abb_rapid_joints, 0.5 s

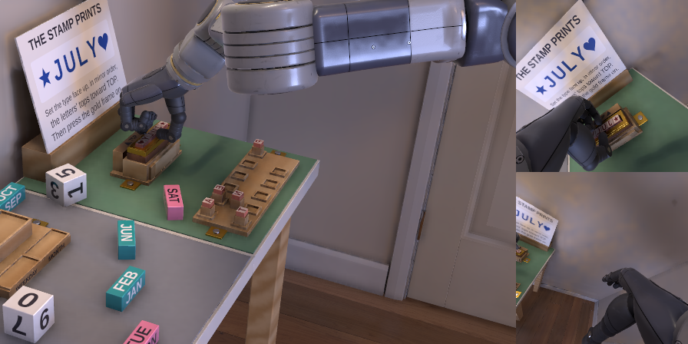R joints 34 105 -55 106 78 -108 68, 440 -101 1151, 0 0 -100, 100 0 0, 96, tips 15 -12 123, 21 106 124, 4 106 125, -13 107 122, -28 104 102. L joints 53 85 -108 92 46 -55 73, 563 272 847, 1 0 -100, -97 -26 -1, 6, tips 17 -31 105, 18 -62 106, 6 -44 74, -10 -40 66, -21 -39 59. Torso joints 541. Camera -199 1134 1451, 48 -73 -49, -81 -59 9
T_ROB_R: MoveAbsJ [33.7,104.8,-55.1,106.0,77.6,-108.0,68.0], vmax, fine, tool0;
T_ROB_R: g_MoveTo 96.0;
T_ROB_R: Set_thumb [14.9,-12.0,123.1];
T_ROB_R: Set_index [21.1,105.6,124.2];
T_ROB_R: Set_middle [3.9,106.3,125.3];
T_ROB_R: Set_ring [-12.5,106.7,121.6];
T_ROB_R: Set_little [-28.1,104.4,102.2];
T_ROB_L: MoveAbsJ [52.9,85.0,-108.0,92.1,46.4,-55.5,73.4], vmax, fine, tool0;
T_ROB_L: g_MoveTo 6.2;
T_ROB_L: Set_thumb [17.5,-31.5,104.8];
T_ROB_L: Set_index [18.1,-61.7,105.8];
T_ROB_L: Set_middle [6.3,-43.6,74.1];
T_ROB_L: Set_ring [-9.7,-40.4,66.2];
T_ROB_L: Set_little [-20.9,-39.3,59.4];
Set_torso [541.4];

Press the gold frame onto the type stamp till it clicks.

T_ROB_R: MoveAbsJ [33.3,104.8,-55.4,105.2,77.4,-107.7,67.6], vmax, fine, tool0;
T_ROB_L: MoveAbsJ [51.8,83.5,-110.2,89.9,45.5,-53.9,74.0], vmax, fine, tool0;
T_ROB_L: g_MoveTo 14.2;
T_ROB_L: Set_thumb [17.4,-27.5,109.7];
T_ROB_L: Set_index [16.1,-69.8,111.9];
T_ROB_L: Set_middle [6.3,-43.3,74.8];
T_ROB_L: Set_ring [-9.8,-40.4,66.3];
T_ROB_L: Set_little [-20.6,-39.4,59.5];
Set_torso [540.4];
